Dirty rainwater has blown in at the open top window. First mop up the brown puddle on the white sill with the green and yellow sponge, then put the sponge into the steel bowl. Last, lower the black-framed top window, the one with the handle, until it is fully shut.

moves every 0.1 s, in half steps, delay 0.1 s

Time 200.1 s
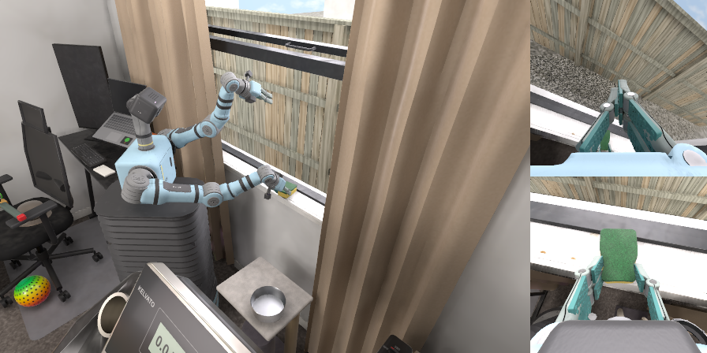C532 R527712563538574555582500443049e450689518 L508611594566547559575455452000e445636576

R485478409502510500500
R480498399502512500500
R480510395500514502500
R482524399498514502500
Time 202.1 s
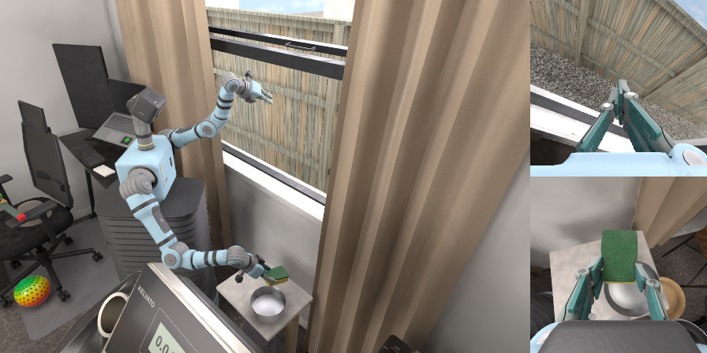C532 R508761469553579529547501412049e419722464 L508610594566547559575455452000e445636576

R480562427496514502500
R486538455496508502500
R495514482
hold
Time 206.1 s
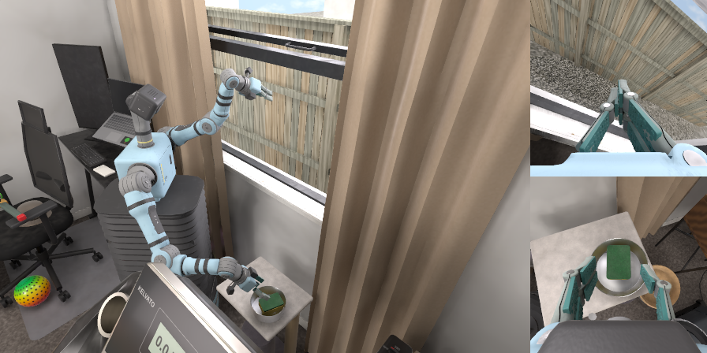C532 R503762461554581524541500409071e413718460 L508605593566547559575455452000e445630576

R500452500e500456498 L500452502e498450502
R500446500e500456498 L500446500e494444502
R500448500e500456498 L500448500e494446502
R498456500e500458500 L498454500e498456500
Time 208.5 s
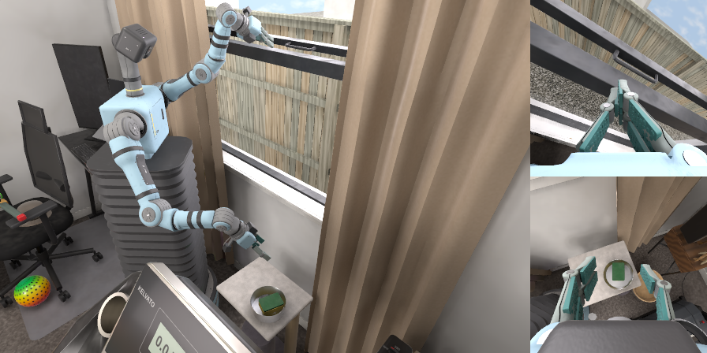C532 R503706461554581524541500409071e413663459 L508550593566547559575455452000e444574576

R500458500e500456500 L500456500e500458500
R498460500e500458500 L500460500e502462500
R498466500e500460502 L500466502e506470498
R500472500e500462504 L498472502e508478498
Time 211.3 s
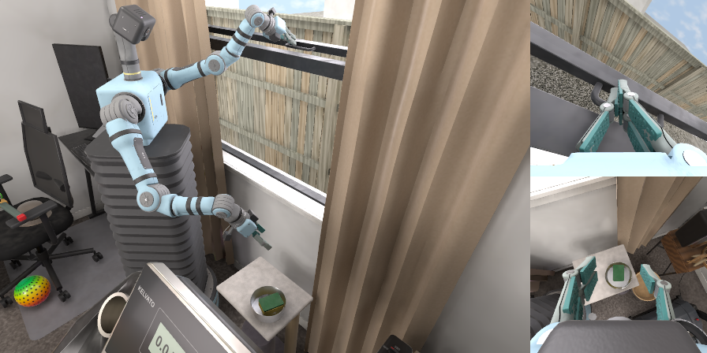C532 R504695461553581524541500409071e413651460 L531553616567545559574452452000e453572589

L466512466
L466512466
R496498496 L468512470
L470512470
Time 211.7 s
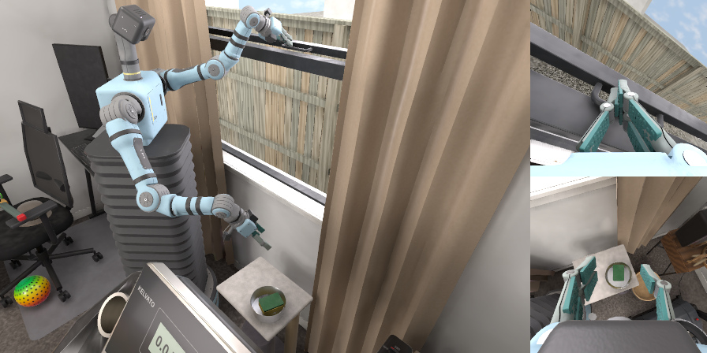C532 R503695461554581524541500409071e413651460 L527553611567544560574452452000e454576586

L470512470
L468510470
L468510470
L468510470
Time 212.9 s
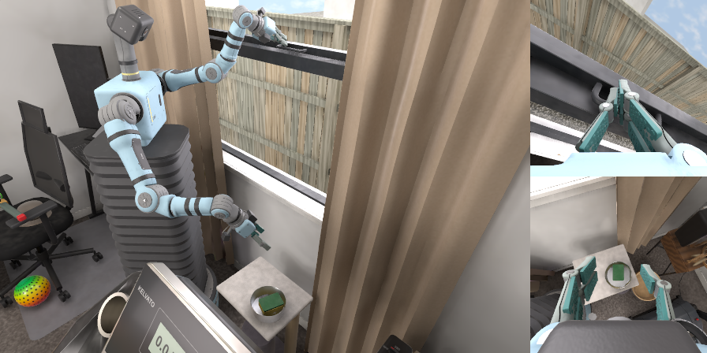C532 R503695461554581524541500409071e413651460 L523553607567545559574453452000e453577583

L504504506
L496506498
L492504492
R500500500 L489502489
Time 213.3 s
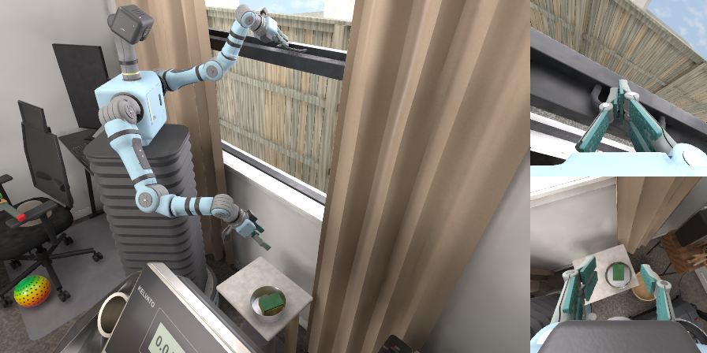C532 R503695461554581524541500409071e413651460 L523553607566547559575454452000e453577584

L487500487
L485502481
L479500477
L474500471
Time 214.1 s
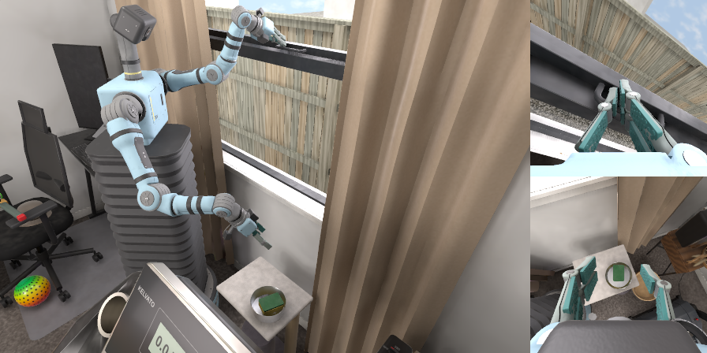C532 R504695462553581524541500409071e413651460 L519553605567544560574453453003e452579580

R494500492 L470504462
L491494488502500500504
R493498490
hold
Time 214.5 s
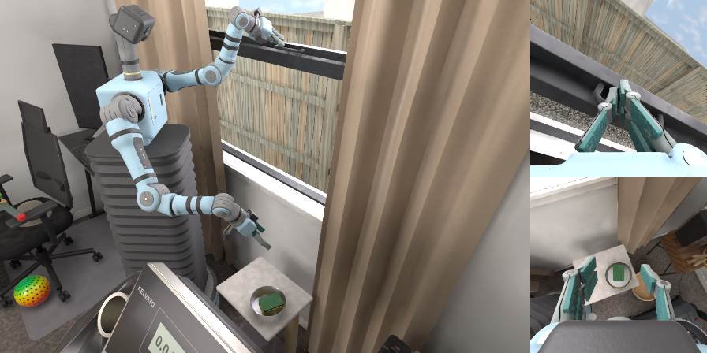C532 R503695461554581524541500409071e413651460 L518552603567543561574452452004e452580579

R500500500
L504502508
L505504510498500502495
L498506500496502504500
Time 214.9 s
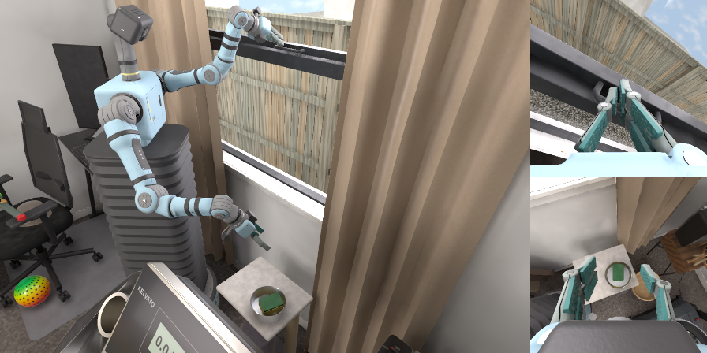C532 R503695461554581524541500409071e413651460 L518552603566544561574453452003e452579579

L489506491494502506500
L483506481494502506500
L479508477
R494498496 L475506473
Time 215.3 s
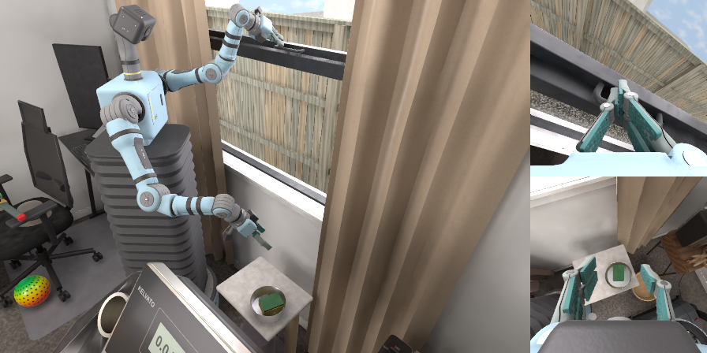C532 R504695461553581524541500409071e413651460 L518552604566546559575452453000e452578579

L470506470
L487492489500500500510
L489492491500500500505
hold
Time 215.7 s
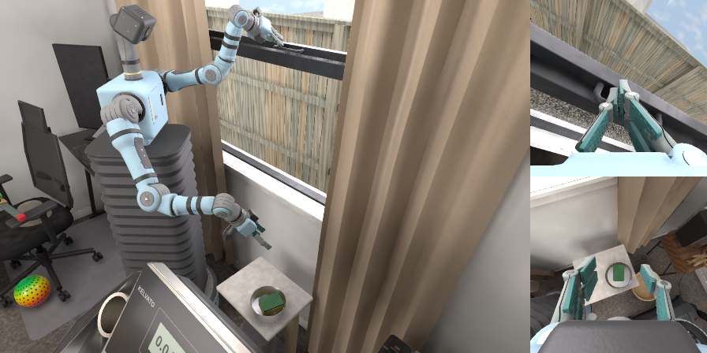C532 R503695461554581524541500409071e413651459 L516551602567544560574451453010e452578579

L498500498
R504500504
L506506508498500504500
L498510496497498512500
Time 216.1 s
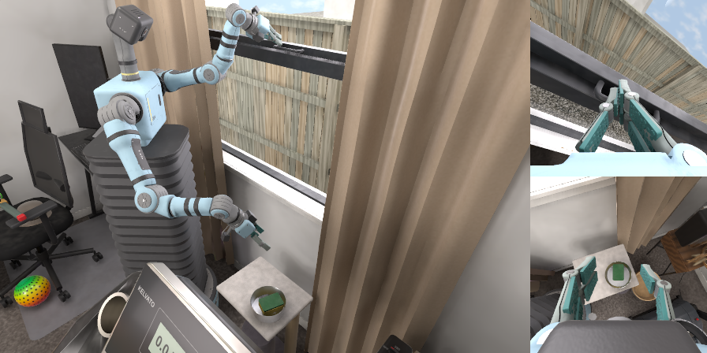C532 R503695461554581524541500409071e413651459 L516551602566546559575452453000e452578579

L489512483493496520500
L485512477489494523500
L480514473489494523500
R500502496 L485504479495496514500
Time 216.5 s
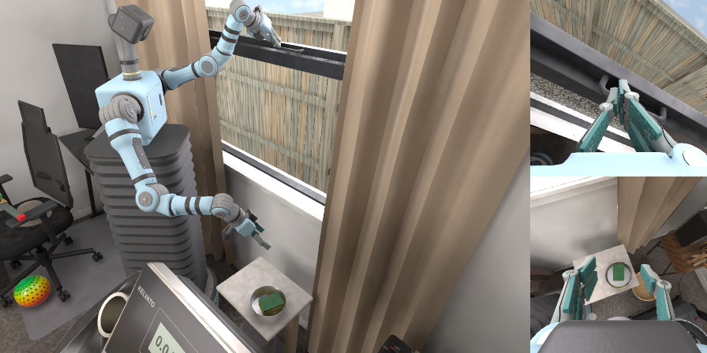C532 R503695461554581524541500409071e413651459 L514553599556558559583461460000e449568580

L489500487496498508500
hold
R500498504 L498500504
hold
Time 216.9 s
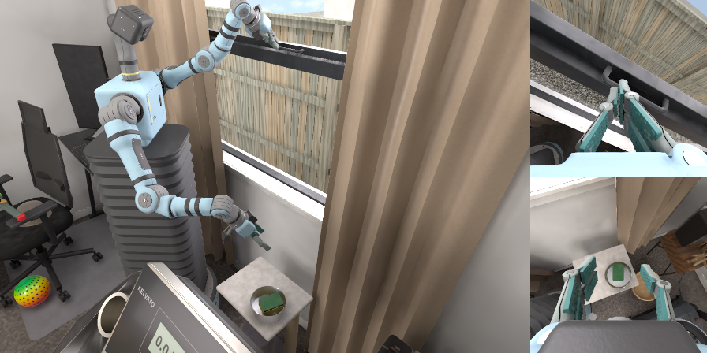C532 R503695461554581524541500409071e413651459 L513553597553561559585463461000e447565579

hold
hold
hold
L500500498
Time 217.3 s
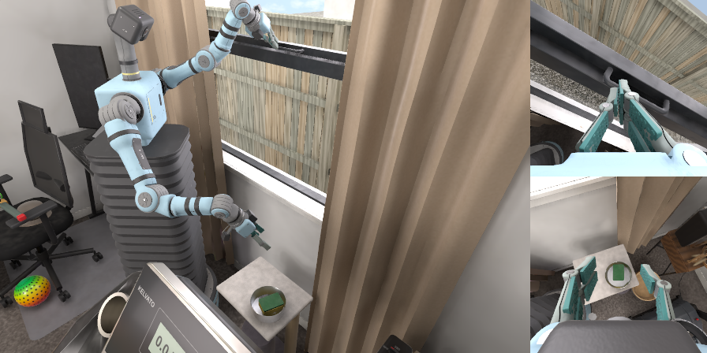C532 R503695461554581524541500409071e413651459 L512553597554561559584463461000e447565579

R500500500 L500500498
hold
hold
L513474515500502496500
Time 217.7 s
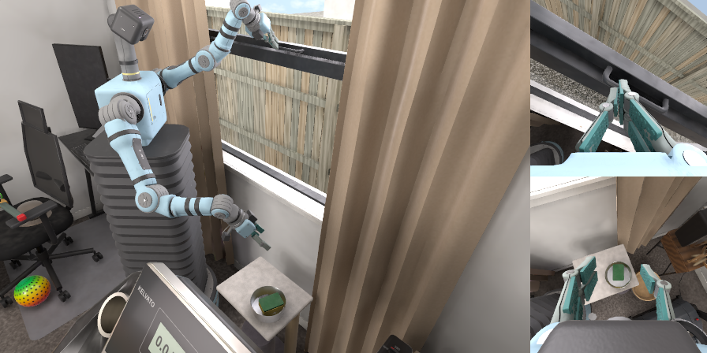C532 R503695461554581524541500409071e413651459 L512553597554561559584463461000e447565579

L525454527500506492500
L523472527498506494500
L519500523496504498500
L521516519
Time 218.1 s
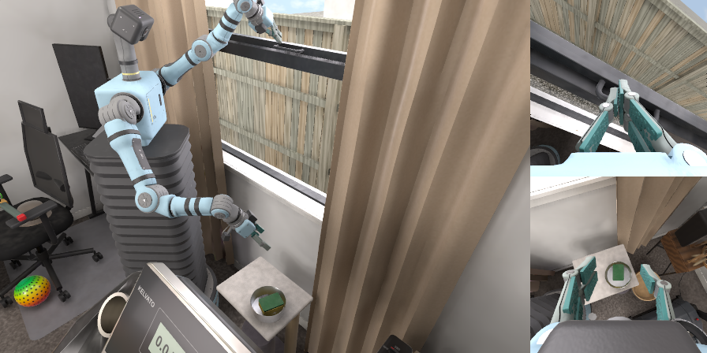C532 R503695460554581524541500409071e413651459 L517549602556560557583461460000e444556584

L519520515498502500500
L512520507498502502500
L504514500
L494506494498500502500
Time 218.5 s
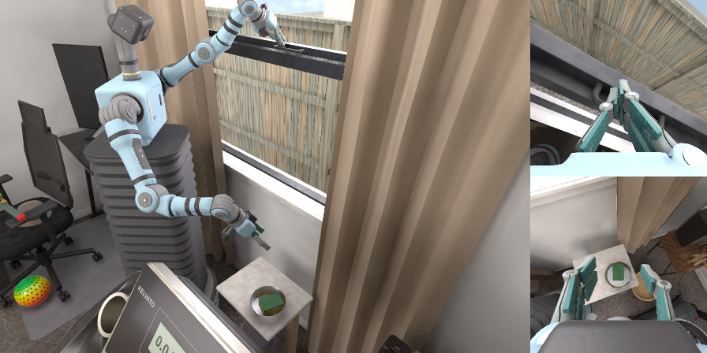C532 R503695460554581524541500409071e413651459 L520553604556561555583461459000e446560585

L487502491
L487500487
L485500483
L481500479
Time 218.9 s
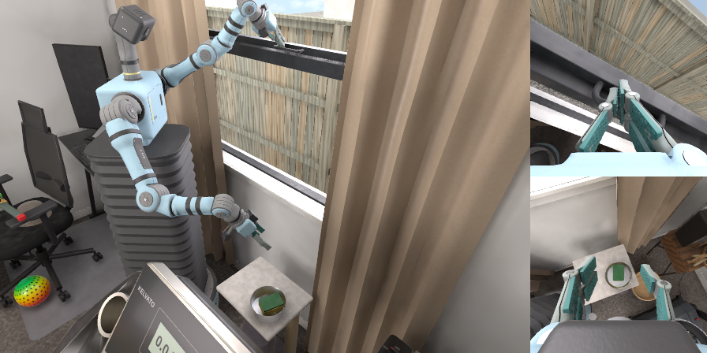C532 R503695461554581524541500409071e413651459 L519553603556561555583460460002e447561584

L479500477
L478500473
R494498492 L476500471
L474500469498502504500
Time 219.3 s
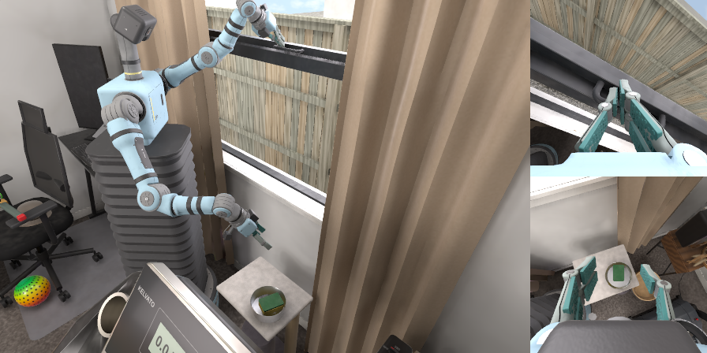C532 R504695462553581524541500409071e413651459 L519553603557561556582460460003e447562583

L474500467
L472500467
L472500465
hold
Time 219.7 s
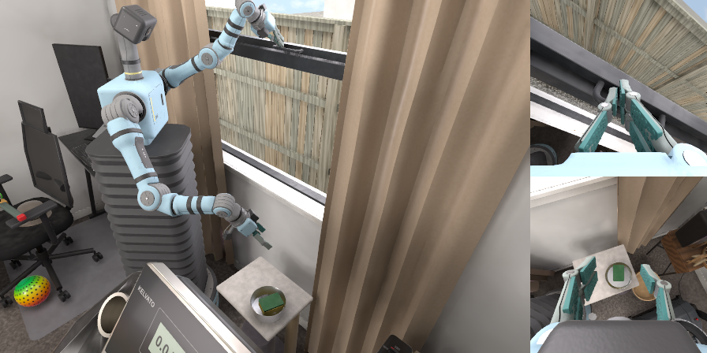C532 R504695462553581524541500409071e413651459 L518553602557560556582459461003e448564582

hold
hold
L487494483
L494486492500502504503
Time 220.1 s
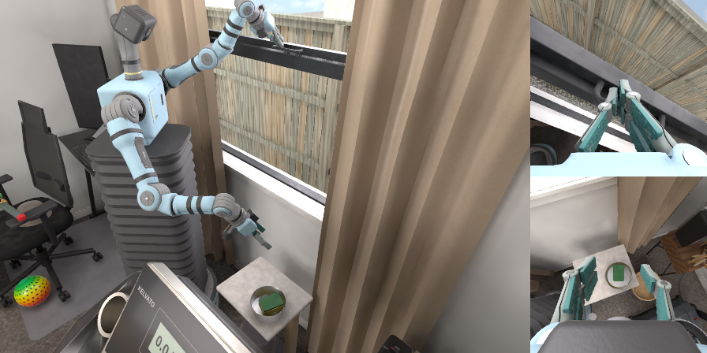C532 R504695462554581524541500409071e413651459 L518552602556561556583460460001e447562583

L483468485502502500500
R496500496 L473454475504502496530
L464456470504502496500
L462462468504500498540
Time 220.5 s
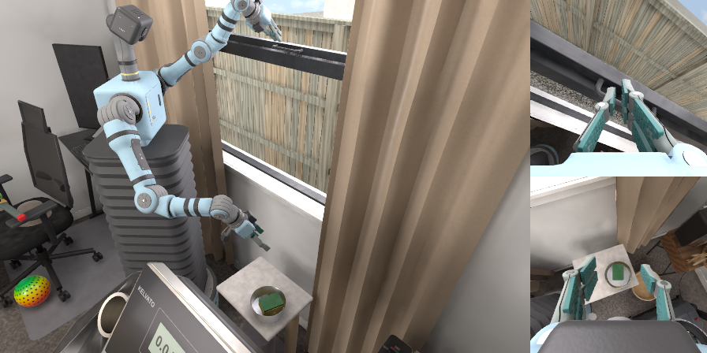C532 R502695460554581524541500409071e413651459 L512544597558558557581459459026e443556581

L460466462502500498534
L460470462502500498500
L473480473
hold
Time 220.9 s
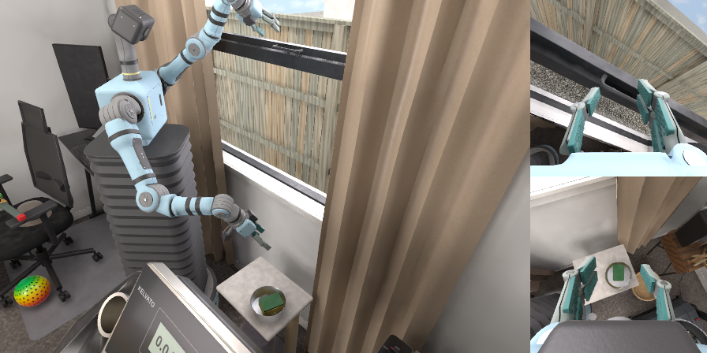C532 R503695461554581524541500409071e413651460 L505538590559556558581459458060e438552577

L498500500500500500500
hold
hold
hold
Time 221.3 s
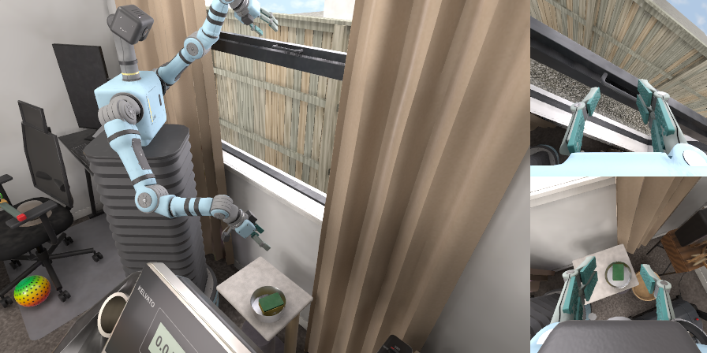C532 R503695460554581524541500409071e413651459 L505538590559556558581459458060e438552576

hold
hold
hold
hold
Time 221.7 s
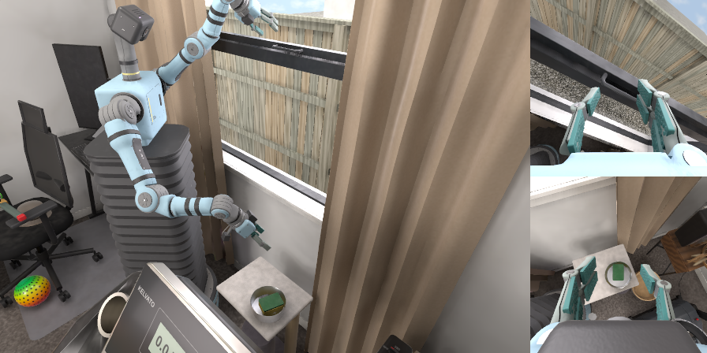C532 R503695460554581524541500409071e413651459 L505538590559556558581459458060e438552576

hold
hold
hold
L498500500
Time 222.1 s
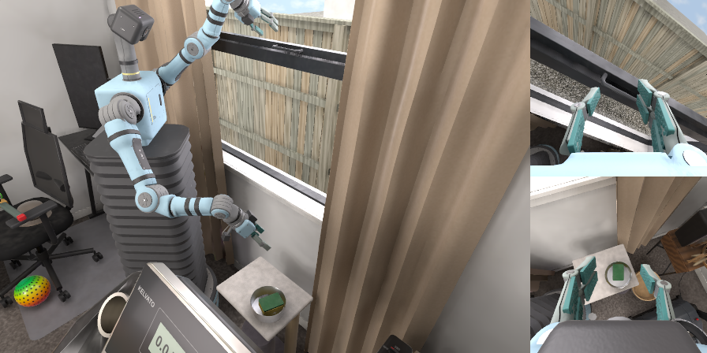C532 R503695460554581524541500409071e413651459 L505538590559556558581459458060e438552576

hold
hold
hold
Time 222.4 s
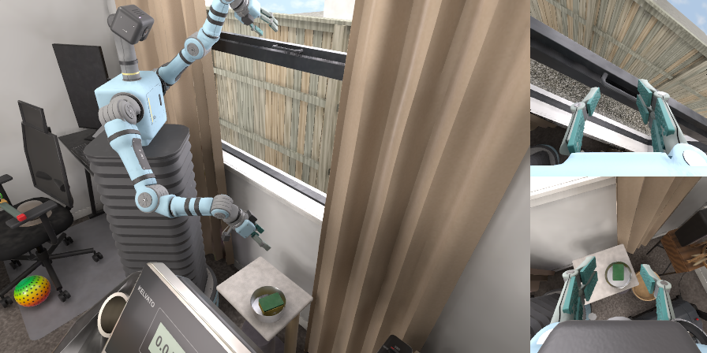C532 R503695460554581524541500409071e413651459 L505538590559556558581459458060e439553576

R500498502
hold
hold
R500500500
done
